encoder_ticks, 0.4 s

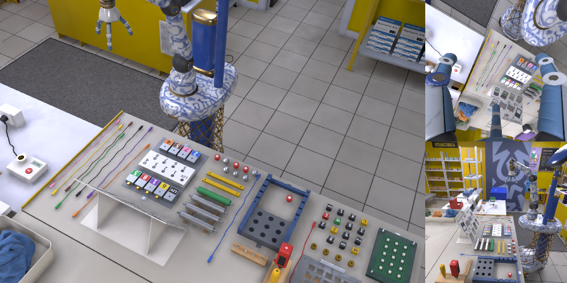R joints 9 5 -24 62 2 114 -122, 358 -171 1379, 0 0 -100, 0 100 0, 142, tips 0 -82 147, 71 41 147, -71 41 147. Torso joints 573. Base. Camera 1532 940 2382, -61 -31 -72, -49 87 4
2150,2102,1779,2750,2072,3345,664,142,0,-82,147,71,41,147,-71,41,147,573,0,0,2048

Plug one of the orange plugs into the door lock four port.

2149,2099,1780,2752,2070,3344,665,142,0,-82,147,71,41,147,-71,41,147,573,22,-29,2066
